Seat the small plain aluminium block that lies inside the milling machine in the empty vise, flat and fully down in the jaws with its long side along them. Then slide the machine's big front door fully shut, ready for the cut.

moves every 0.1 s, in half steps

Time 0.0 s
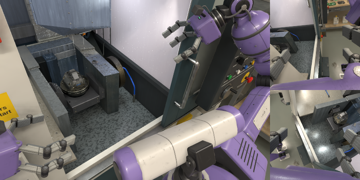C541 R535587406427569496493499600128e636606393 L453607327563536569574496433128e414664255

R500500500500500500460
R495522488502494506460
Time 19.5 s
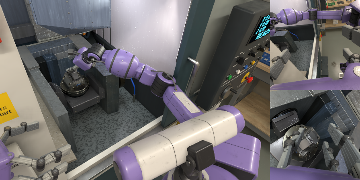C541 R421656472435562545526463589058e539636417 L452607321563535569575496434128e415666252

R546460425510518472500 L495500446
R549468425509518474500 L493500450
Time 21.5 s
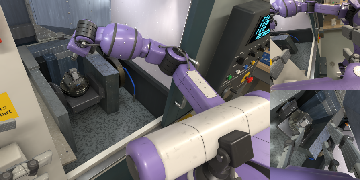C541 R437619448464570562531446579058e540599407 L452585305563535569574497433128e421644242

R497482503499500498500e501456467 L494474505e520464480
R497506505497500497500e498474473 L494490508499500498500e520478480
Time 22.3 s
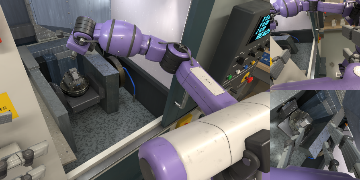C541 R436619448465571561530447580058e540593402 L451582306563535569575496434128e424640238

R568462453497514497500
R584452445499516496500
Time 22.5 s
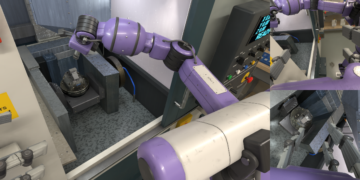C541 R443615444468572562533447578058e545590404 L450582306563535569575496434128e424640238

R586456443498514494500
R587460448496512495500
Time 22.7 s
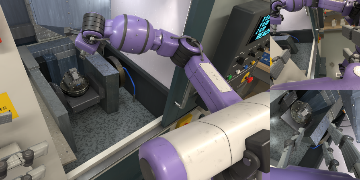C541 R451612439472572563536447577058e551587406 L451582306563535569575496434128e425640238

R589468453495508497500
R595476459494504500500
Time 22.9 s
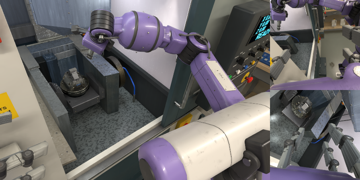C541 R460607433474573563538448576058e558585408 L451582306563535569575496434128e425640238

R599478461494502502500
R602480464494500502500
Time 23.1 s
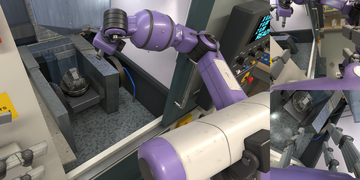C541 R473605428474574562540450577058e567584410 L450582306563535569575496434128e424640238

R602484464494498502500
R601488467495498504500
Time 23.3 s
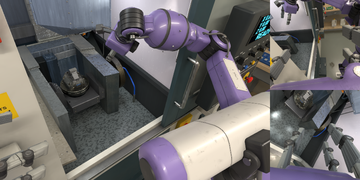C541 R484603424472574561540451578058e577584411 L451582306563535569575496434128e425640238

R601488470495496504500
R602488471493496504500
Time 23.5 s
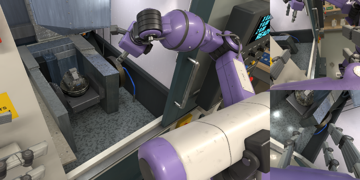C541 R495601421469574560540453579058e589584411 L450582306563535569575496434128e424640238

R604490473491494505500
R605490477491494505500
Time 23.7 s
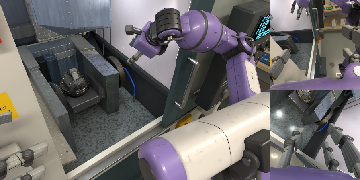C541 R506600418466575557539456581058e601584409 L451582306563535569575496434128e425640238

R605490480491494505500e633490455
R606490481490492504500
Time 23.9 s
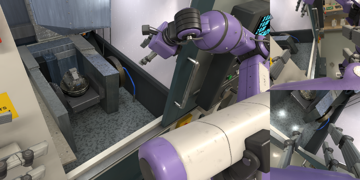C541 R518599416463576554538459583058e616583405 L451582306563535569575496434128e425640238

R607492483490492504500
R607494489488492505500
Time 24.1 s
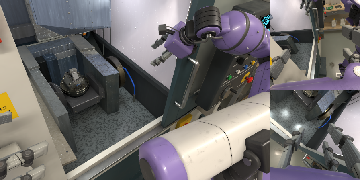C541 R529599414460577550536463585058e631581396 L451582306563535569575496434128e425640238

R607492491488490505500
R607490491487490503500
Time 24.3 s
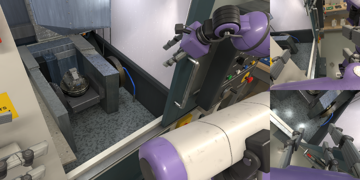C541 R541598413457578546533467588058e647579382 L451582306563535569575496434128e425640238

R606490490487490503500e591484361
R605494493487490503500e571500374
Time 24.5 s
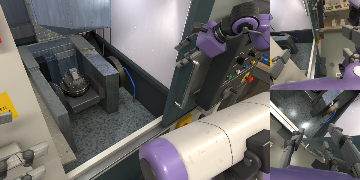C541 R550597412455579542531470590058e657577366 L451582306563535569575496434128e425640238

R606496497487492503500e555512390
R605502501487492503500e541520408
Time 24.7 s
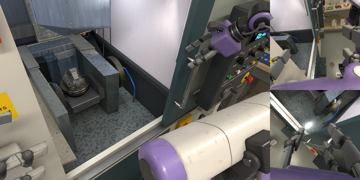C541 R562597411452580536528475593058e664578353 L451582306563535569575496434128e425640238

R603510505488492505500e533526423
R594528513488492511500e525532435
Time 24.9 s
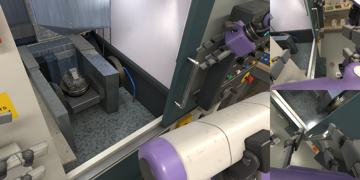C541 R576598412448580529525481595058e668581344 L451582306563535569575496434128e424640238

R578546522486494518500e520534450
R541564531487498522500e513530475
